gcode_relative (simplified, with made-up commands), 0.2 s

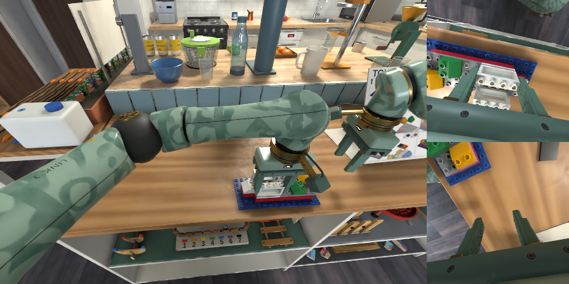R 581 -287 91, 0 1 -100, 100 8 0, 48. L 474 -87 69, 0 1 -100, -23 97 1, 63. Base. Head 10 42. Camera 214 14 436, 73 13 -67, 17 -98 0

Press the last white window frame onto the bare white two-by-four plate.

T2 G91 G1 X-0.5 Y1.5 Z-0.5 A0.0 B0.0 C0.0 S52.5
